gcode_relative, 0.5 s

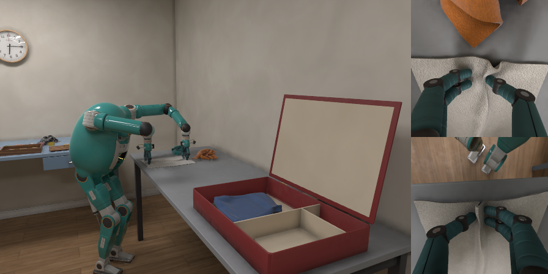R 262 118 17, -1 0 -100, -62 78 1, 13, tips 0 -15 142, 12 16 144, -12 16 144. L 493 303 17, 0 1 -100, 62 -78 0, 23, tips 0 19 143, 12 -21 145, -12 -21 145. Base. Camera 1177 -1871 608, -23 95 -18, 97 24 0

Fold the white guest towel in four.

T1 G91 G1 X0.0 Y0.0 Z0.0 A0.0 B0.0 C0.0 S50.5
T1 M100 (thumb) 0.0 -16.7 2.5
T1 M100 (index) 0.0 13.9 2.0
T1 M100 (middle) 0.0 13.6 1.9
T2 G91 G1 X0.0 Y0.0 Z0.0 A0.0 B0.0 C0.0 S47.3
T2 M100 (thumb) 0.0 10.0 1.7
T2 M100 (index) 0.0 -8.1 1.3
T2 M100 (middle) 0.0 -8.3 1.4
